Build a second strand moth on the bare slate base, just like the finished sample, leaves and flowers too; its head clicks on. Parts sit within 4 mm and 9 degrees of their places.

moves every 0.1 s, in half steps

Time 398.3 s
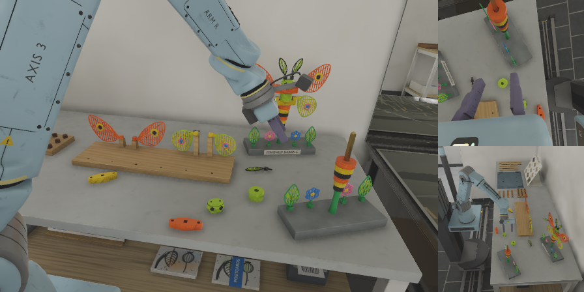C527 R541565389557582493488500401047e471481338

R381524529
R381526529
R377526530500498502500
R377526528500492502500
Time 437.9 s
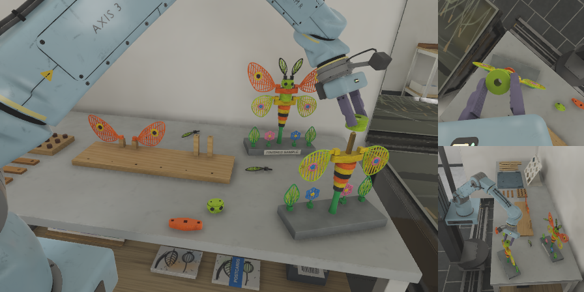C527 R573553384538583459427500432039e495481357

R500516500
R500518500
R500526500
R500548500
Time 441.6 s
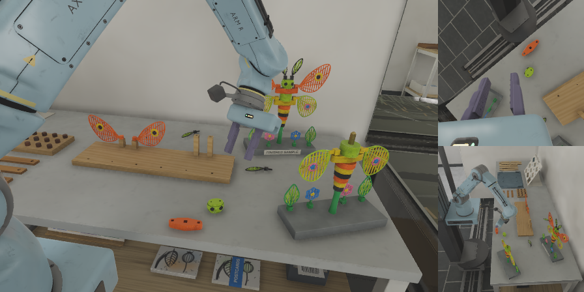C527 R510571381467586460423500564036e483474360

R432532496502560500500
R436540497500558500500
R442552498500560500500
R455564499502560498500
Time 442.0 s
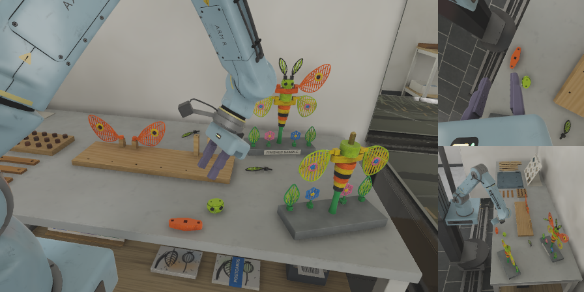C527 R497581381453586479459500591036e483473359

R465576501502558498500
R478586503502558500500
R491594504500554500500
R498586502500540498500
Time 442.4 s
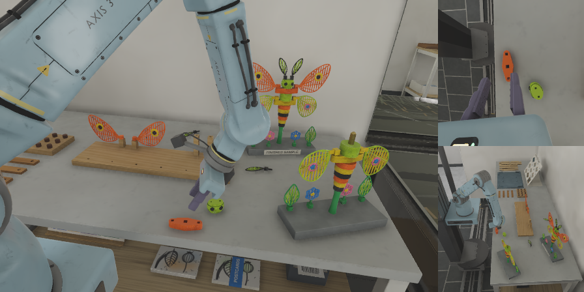C527 R493601381449586499500501600036e490481362

R500572502500526498500
R500538500502512500500
R500512500502504500500
hold
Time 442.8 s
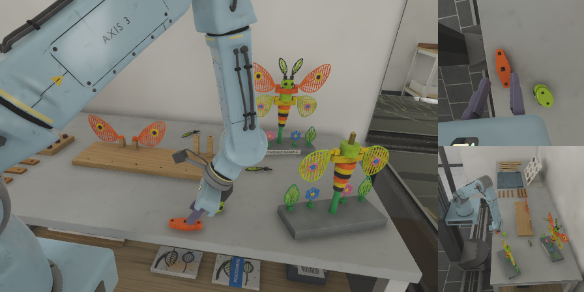C527 R493608381450587504508500600036e496487363

hold
R492516502
R484532501500498500500
R480534502
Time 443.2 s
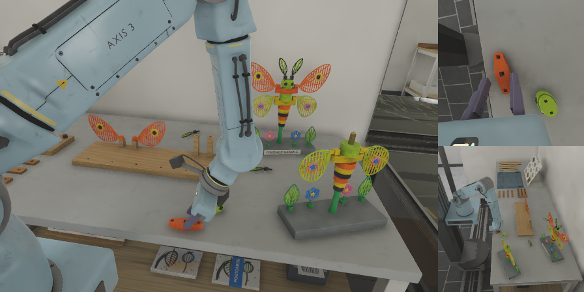C527 R490612382450587504508500600036e497490365

R484528501500500500495
R491516498
R497504496
R499500496
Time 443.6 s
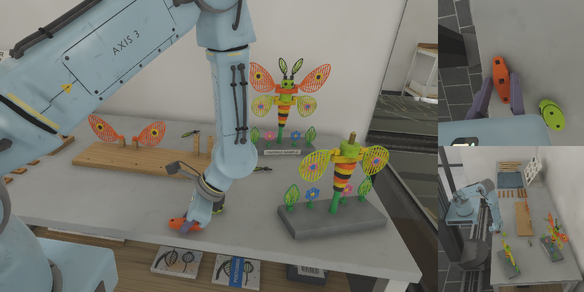C527 R489615381450587504508500600031e499493366

hold
hold
R500500500500500500494
hold
hold
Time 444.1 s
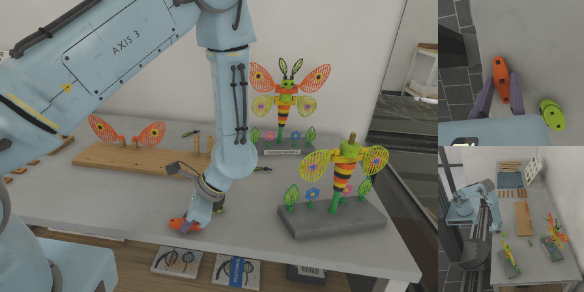C527 R489615381450587504508500600027e499493366

hold
hold
R500494500
R500486500
R500476500
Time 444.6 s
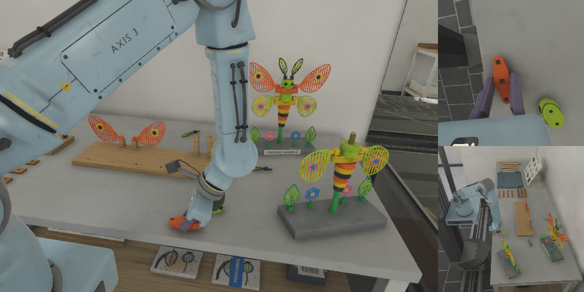C527 R489614381450587504508500600027e498491366

R500470500
R500480500
R500494500
hold
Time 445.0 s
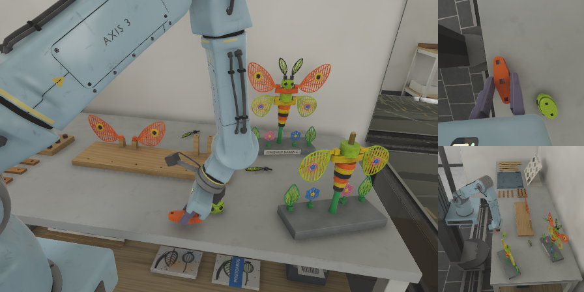C527 R489610381450587504508500600027e496488364

hold
R500464502500506500500
R501428504500516500500
R505402505500536500500
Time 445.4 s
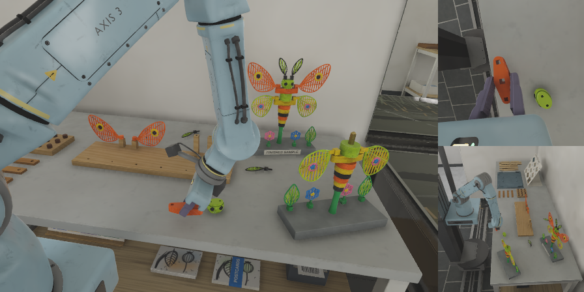C527 R489602382451587507513500599027e492482361

R512396510498554500500
R529402521498562500500
R543418530500562500500
R559438537500562500500
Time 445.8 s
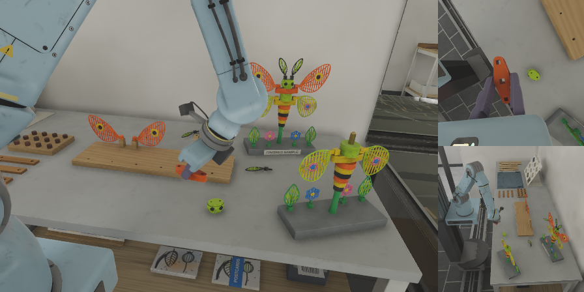C527 R494581386458587526554501584027e480467351

R568452541500564500500
R570466543500562500500
R570476543500562500500
R572478542500564500500
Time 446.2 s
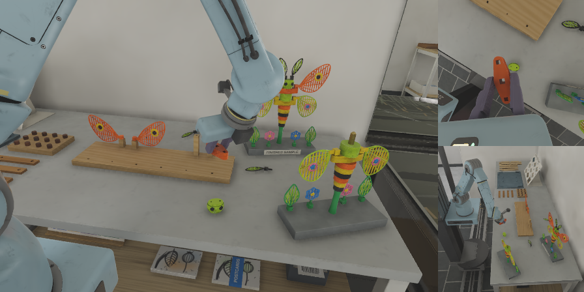C527 R510572395475587543587501549027e477465351

R572480540500562500500
R571480538500562500500
R572480534500562498500
R575478527500564498500
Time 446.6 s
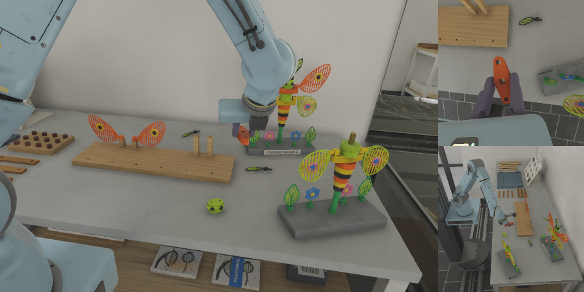C527 R525568403497587549600502504027e474466356

R575476519500564500500
R577476508500562500500
R579474496500562498500
R580472481500564498500
